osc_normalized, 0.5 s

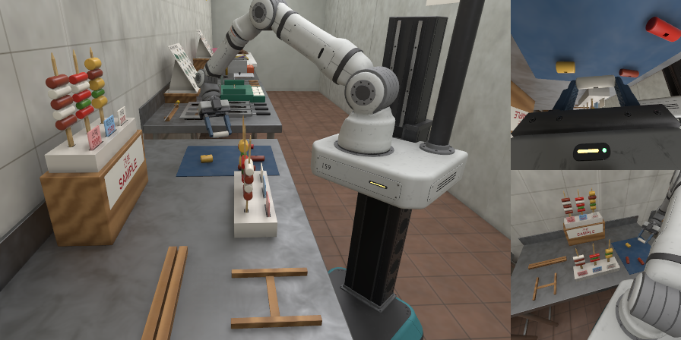R 189 -506 90, 20 61 -77, -95 30 -1, 61. Base. Camera 908 454 451, -63 -67 -39, -73 68 1

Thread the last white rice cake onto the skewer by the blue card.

[0.350, 0.540, 0.313, 0.002, 0.009, 0.487, 0.03, 0.000, 0.000, 0.000]
